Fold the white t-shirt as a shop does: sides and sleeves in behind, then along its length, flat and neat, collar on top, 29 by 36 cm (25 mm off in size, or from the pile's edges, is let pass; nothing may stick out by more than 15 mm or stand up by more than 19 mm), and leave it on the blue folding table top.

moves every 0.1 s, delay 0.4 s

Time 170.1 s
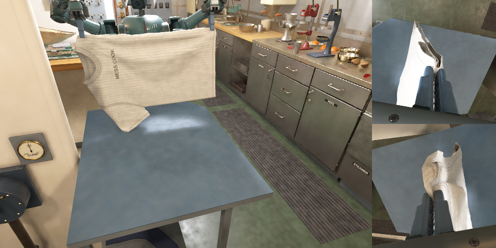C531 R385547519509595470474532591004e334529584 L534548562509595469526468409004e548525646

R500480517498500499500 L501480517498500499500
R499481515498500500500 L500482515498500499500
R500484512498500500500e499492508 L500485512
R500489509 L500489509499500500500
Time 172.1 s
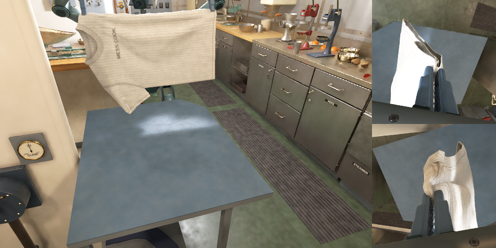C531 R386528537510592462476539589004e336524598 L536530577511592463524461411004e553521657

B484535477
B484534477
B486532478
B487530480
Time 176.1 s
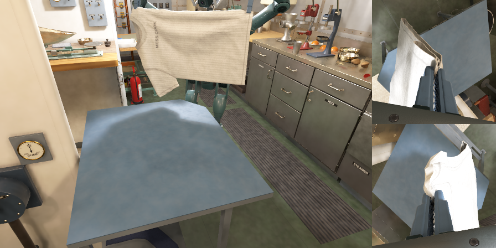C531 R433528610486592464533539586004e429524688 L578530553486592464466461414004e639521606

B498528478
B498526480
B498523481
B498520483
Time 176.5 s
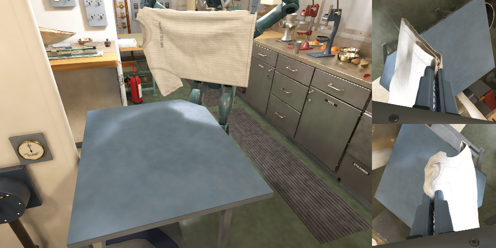C531 R441528615483592465540539583004e442524693 L581530546483592465459461417004e645521594

B498518486
B499516488
B499513489
B499510491
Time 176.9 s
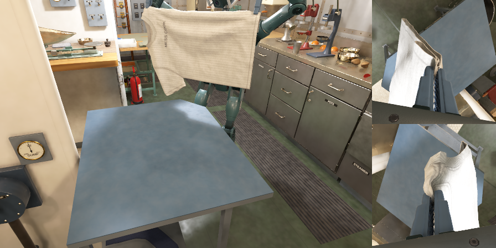C531 R447528618480592466545539580004e453524696 L582530541481592466454461420004e650521586

B499508494
B500505497
hold
B500501499
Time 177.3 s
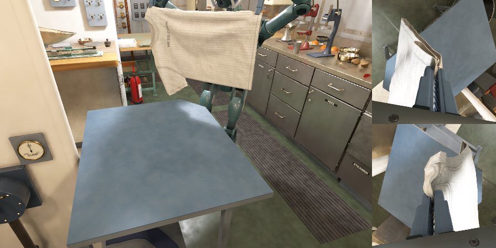C531 R451528620479592467548539578004e459524698 L583530537479592467451461422004e652521580

B500503498
B500505497
B501507495
B501510494
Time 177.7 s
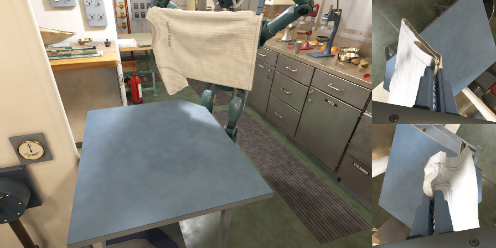C531 R452528620479592467549539578004e461524698 L583530537479592467451461422004e653521579

B501512493
B501513492
B501515490
B501518489
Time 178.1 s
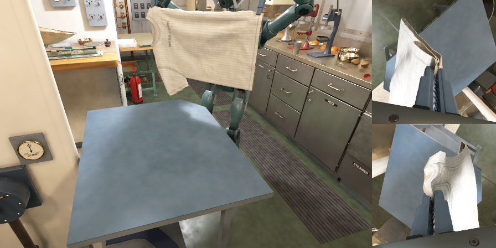C531 R453528620479592467550539577004e463524698 L584530535479592467450461423004e654521576

B502520488
B502521487
B502522486
B502524485
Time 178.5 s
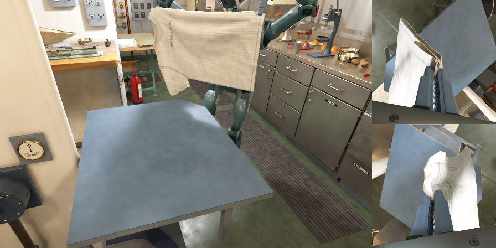C531 R457528620478592468552539576004e469524697 L585530531478592468448461424004e656521570

B502526484
B503528483
B503530482
B503531481
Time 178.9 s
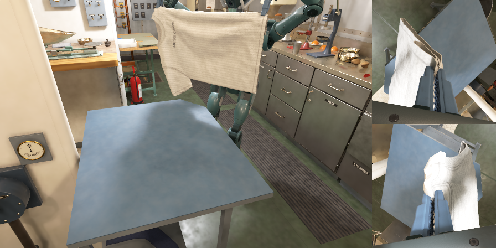C531 R462528619476592469555539574004e478524695 L586530525477592469444461427004e659521561

B503532480
B503532480
B503534479
B503535478
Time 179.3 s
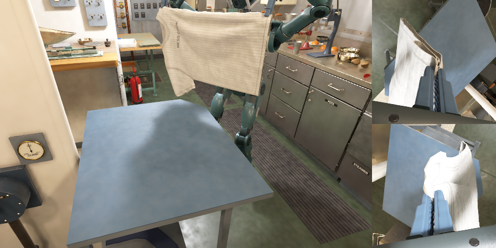C531 R469528617475592470559539571004e490524693 L588530517475592470441461430004e663521548

B503536478
B504537477
B504538476
B504538476
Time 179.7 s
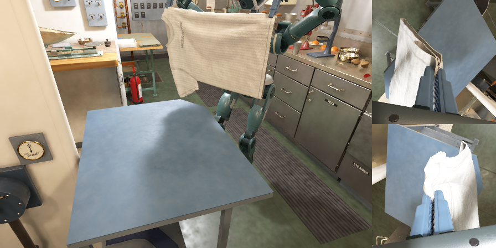C531 R477528615473592472564539567004e503524689 L590530507473592472436461434004e666521533

B504538477
B504539476
B504540475
B503540475
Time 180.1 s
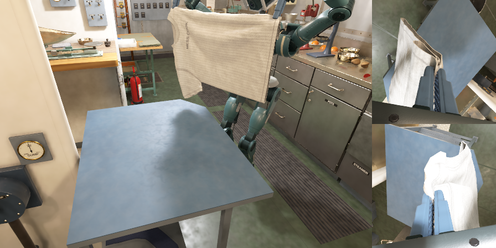C531 R486528612471592474568539562004e517524684 L590530496471592474431461439004e669521516

B503539476
B504539476
B504539476
B504539476
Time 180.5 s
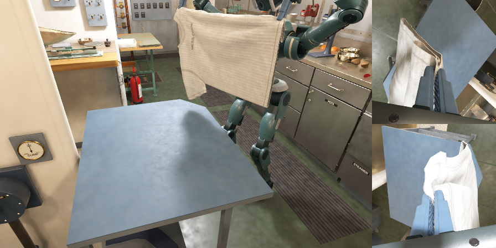C531 R496528608469592476573539556004e532524677 L591530485469592476427461444004e670521499

B504538476
B504538476
B503538477
B503537478
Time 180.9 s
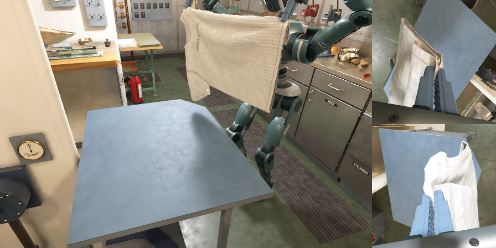C531 R504528603467592479577539551004e546524670 L590530473467592478423461450004e670521481

B504535478
B504534478
B503534479
B503532480
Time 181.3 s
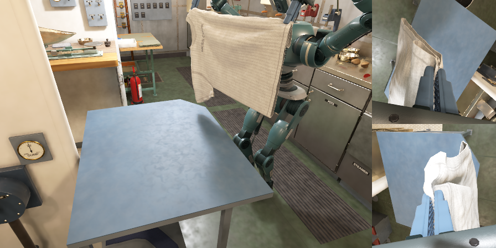C531 R513528598466592481580539545004e559524661 L588530462466592481419461455004e669521465

B503531481
B503530481
B502529482
B502527483
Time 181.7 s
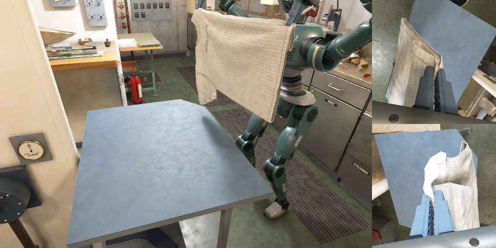C531 R519528593465592483583539540004e570524653 L586530453465592483417461461004e667521450

B502526484
B502524485
B502522486
B502520488
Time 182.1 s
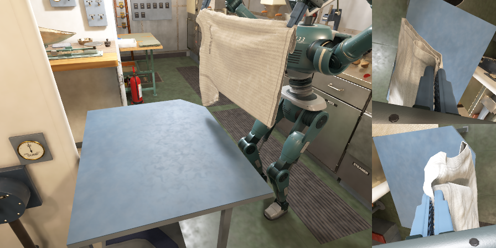C531 R525528589464592486585539535004e579524646 L584530444464592485415461466004e664521437

B502519489
B502517490
B501514491
B501512492
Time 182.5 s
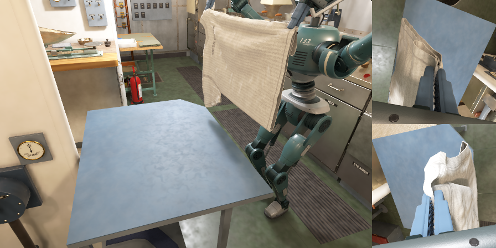C531 R530528585463592487587539531004e585524640 L581530438463592487413461470004e662521427

B501511493
B501509495
B500506496
B500504497
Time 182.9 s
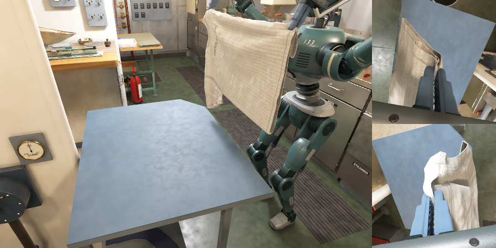C531 R533528582463592488588539528004e589524635 L580530433463592488412461472004e660521421

hold
hold
hold
hold
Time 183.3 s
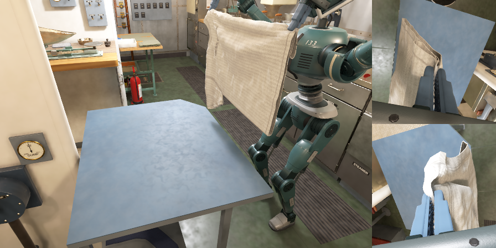C531 R534528580463592489588539527004e591524633 L579530431463592489412461474004e659521418

hold
hold
hold
hold
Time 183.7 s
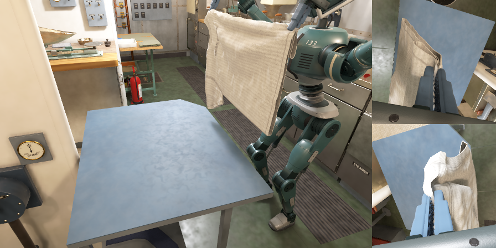C531 R534528580463592489588539527004e591524633 L579530431463592489412461474004e659521418

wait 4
R503502501 L502502500
R505505501 L504505501
R508507502 L507507501
R510510502500501499500 L508510501500501499500
R511512502 L509512501
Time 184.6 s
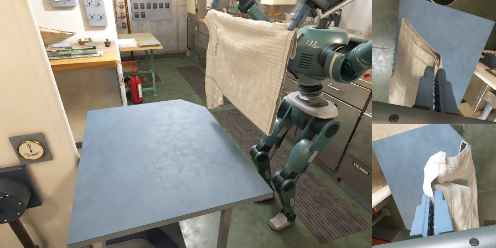C531 R535529580463592489588539527004e592524634 L579530431463592489412461474004e659521418

R510513502 L508514501
R507513502500500499500 L506513501500500499500
R504513501 L503513500
R500514500501501498500 L499514499500500499500
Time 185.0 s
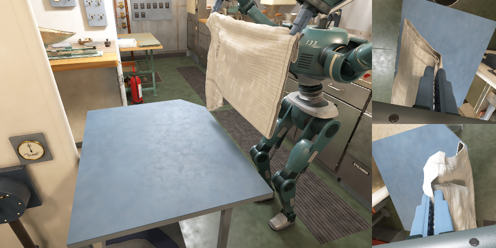C531 R539533581463592489589538526004e593527638 L582535432463592489411462474004e662524415

R497513499 L497514499501500499500
R495513498 L495513498501500499500
R493513499 L493512498500501499500
R491513498500500499500 L490512498
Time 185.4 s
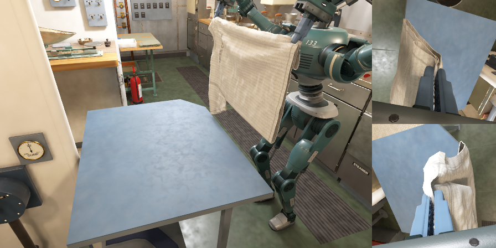C531 R540539582465593490589537526004e593530640 L584541432464593489411463474004e664528413

R489512497 L489512497500500499500
R487512497500500499500 L488513496
R487512497 L486512496500500499500e493499502
R486512496 L485511496e492498503
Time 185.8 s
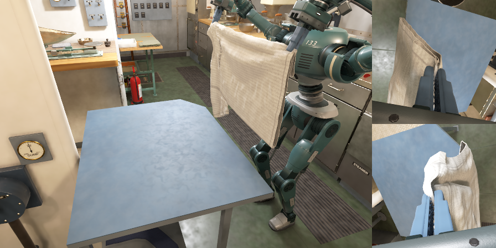C531 R537545581466593490590536526004e592532640 L581547431465593490410464474004e662530412

R485512496501500499500e495499495 L485511496e491500502
R485512496 L485512496500500499500e491501501
R486511496 L485512496
R485512496500500499500 L486512496500501499500
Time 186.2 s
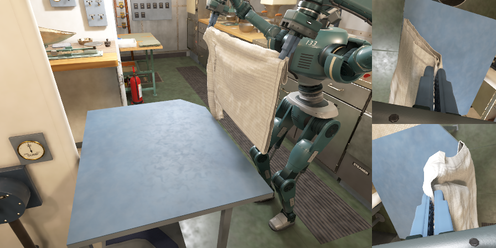C531 R532551579467594490590535526004e589533639 L575552430467594491410466474004e659530413

R486512497 L486512496
R487512497 L487512496500500499500
R488511497500500500500 L487511497
R488512497 L488511497
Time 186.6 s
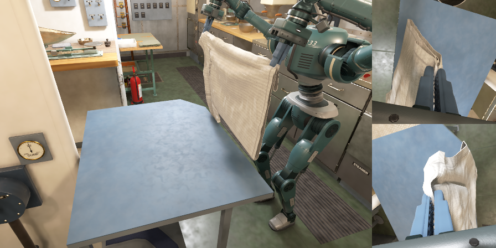C531 R525556577468594491591533526004e586533636 L568558428468594491409467474004e654530413

R488512497500500499500 L488511496
R488511496 L488512497500500499500
R488511496 L488512497
R488512497 L488511497
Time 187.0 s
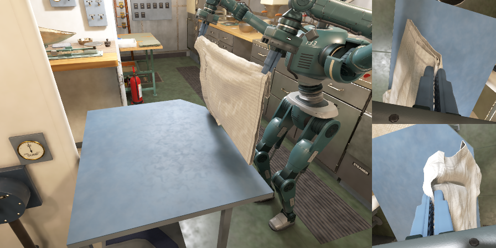C531 R519561576469595491591532526004e583535633 L562563426469595491409468474004e650531414

R488511498501500500500 L489511496
R488511497 L488511496500500499500
R488511496500500499500 L488511497
R488512497 L488512497
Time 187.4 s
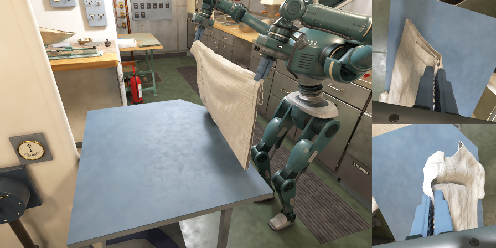C531 R514567574470595491591531526004e580536630 L557568425470595491409469474004e646533414

R488511497 L488511497
R488511497 L488511497501500499500
R488511497500500500500 L488511496
R488511497 L487511496e490501505
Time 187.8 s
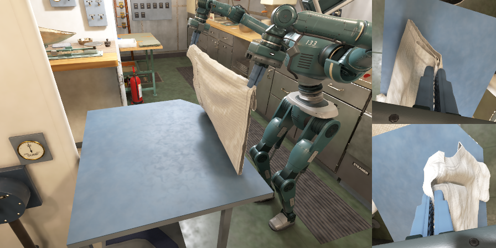C531 R508572572471595492592530527004e577538627 L552574423471595491409470473004e641534416

R488510496500500499500 L487511497
R487511497 L488510497500501499500
R487511497 L488511496
R488511497 L487511496
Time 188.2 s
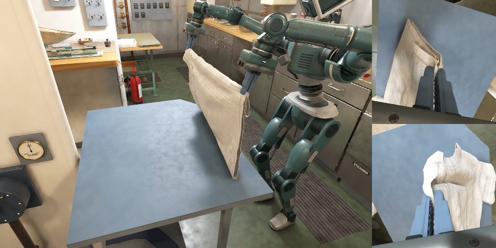C531 R503577571471595492592530527004e574540623 L546579421472596492408471473004e636536417

R488510497501500500500 L488511497
R489510497 L489509497500500499500
R490508497 L490508497
R492506498500500499500 L493506498
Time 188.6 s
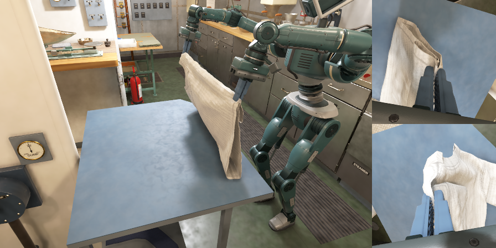C531 R497582569472596492592529527004e571542619 L540584420473596492408472474004e630538420

R495503499 L496504499
L498501499
R500500500
hold
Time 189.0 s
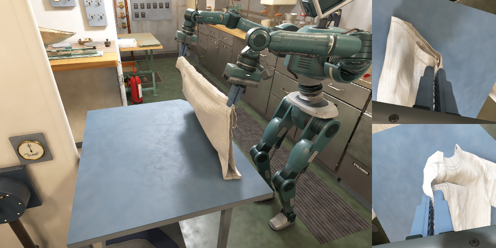C531 R493586568473596492592528527004e569544614 L536587418474596493408473474004e626540422

hold
hold
R501500501 L501500500
R502500501 L502500500 B501500500
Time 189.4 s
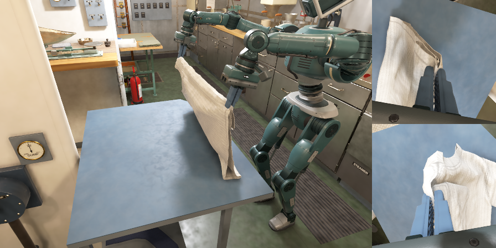C531 R492586568474596492592527527004e568544613 L535588418473596492408472474004e625540422

R502500501 L503500501 B503500500
R502500501e503496503 L503500501 B503500500
R503500501 L503500500 B504500500
R505499501 L505499501 B504500500
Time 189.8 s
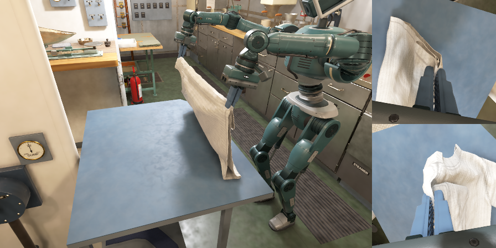C531 R493586568474596492592527527004e568544614 L536588418473596492408472474004e626540422

R505499502 L505499501 B505500500
R506500502 L506500502 B506500500
R507500502 L507500502 B507500500
R507500502 L507500501 B507500500
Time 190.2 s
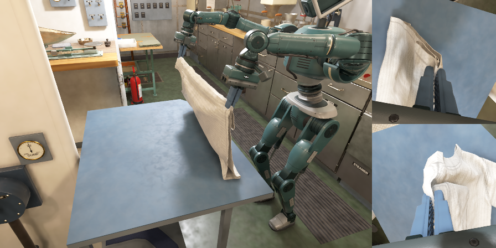C531 R492586568473596492592528527004e568543615 L536588418473596492408472474004e626540420

R507500502 L508500501 B508500500
R508500503 L509500502 B509500500
R509500503 L509500503 B509500500
R510499503 L509500503 B509500500
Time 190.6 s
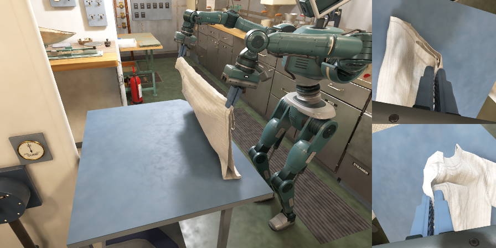C531 R492586568473596492592528527004e566543617 L536588418473596493408472474004e626539418

R511499503 L511499502 B510500500
R511500503 L511499503 B511500500
R511500503 L511500503 B512500500
R511500503 L512500503 B512500500
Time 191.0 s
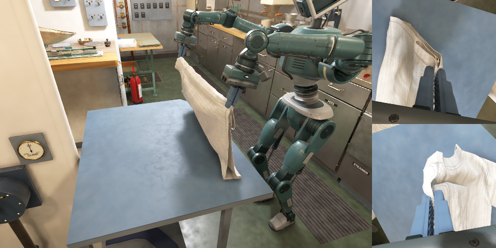C531 R492586568473596492592528527004e564542620 L536588418473596493408472474004e625539414

R512500504 L513500503 B513500500
R513500504 L513500503e511497496 B513500500
R514500504 L513500503 B514500500
R514500504 L514500504 B514500500
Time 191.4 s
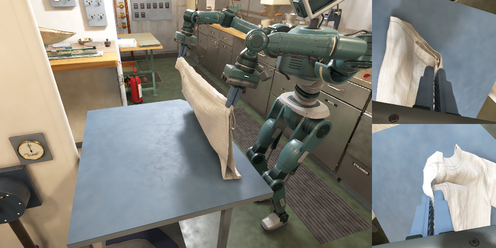C531 R492586568473596492592528527004e562543623 L536588418473596493408472473004e625539411

R514499504 L514500504 B514500500
R515499504 L515500504 B515500500
R515500504 L515499504 B516500499
R515500504 L515500504 B516500499
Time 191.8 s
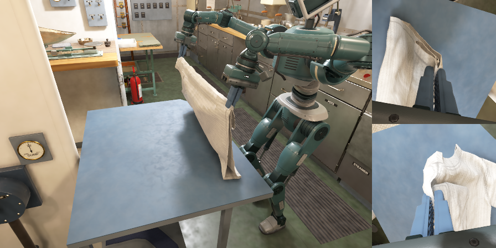C531 R493586568473596492592528527004e559543626 L536588418473596493408472474004e624539407

R515500504 L515500504 B516500500
R516499505e510498510 L516500504 B516500501
R516500505 L517500504 B516500500
R516500504 L517500504 B516500500
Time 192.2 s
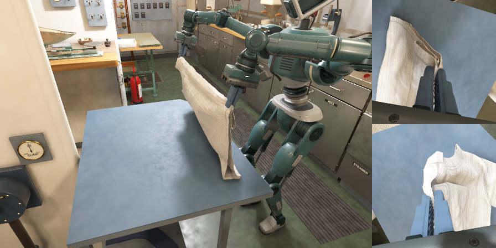C531 R493586568473596492592528527004e555544629 L536588419473596493408472474004e623539403

R516500504 L516500504499500500500 B517500500
R517499505 L516500504e513500497 B517500500
R517500505 L516500504 B517500500
R516500505 L517500505 B517500500
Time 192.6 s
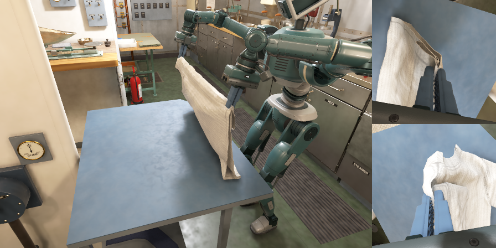C531 R493586568473596492592528527004e552544631 L536588419473596493408472473004e622541398

R516499505 L517500504 B517500500
R517500504 L517500504 B517500500
R517500504 L517500504 B517500500
R517500505 L517499505 B517500500
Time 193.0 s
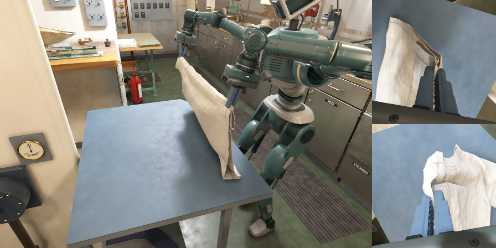C531 R493586568473596492592528527004e549546634 L536588419473596492408472473004e621542395

R517500505 L516500505 B517500500
R516500505 L516501504 B517500500
R516499504 L516500504 B516500500
R516500504 L516500504 B516500500
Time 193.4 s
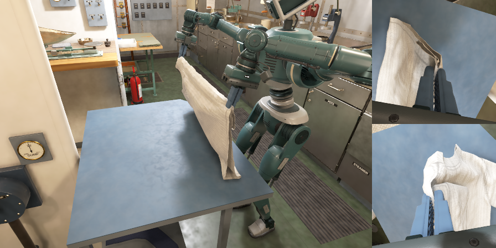C531 R493586568473596492592528527004e545548636 L536588419473596492408472474004e619545391

R516500505 L517500504 B516500500
R515500504 L516500504 B516500500
R515500504 L515500504 B516500500
R515500504 L515500504 B515500499
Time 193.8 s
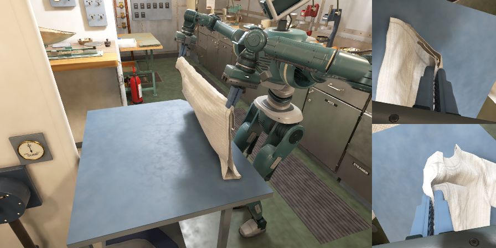C531 R493586568473596492592528527004e542550637 L536588419473596492408472474004e617548388

R515499504 L515500503 B515500499
R515499505 L515500503 B515500500
R513500504 L513500503 B514500501
R513500504 L513500504 B514500500
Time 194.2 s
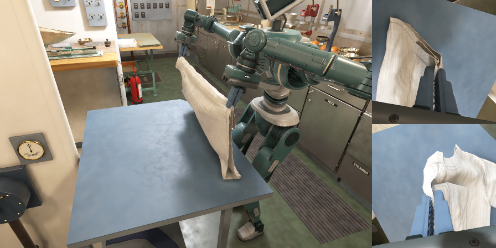C531 R493586568473596492592528527004e539553638 L536588419473596493408472474004e614552386

R513500504 L514500504 B513500500
R512500503 L512500503 B513500500
R512500503 L512500503 B512500500
R511500503 L511500503 B512500500
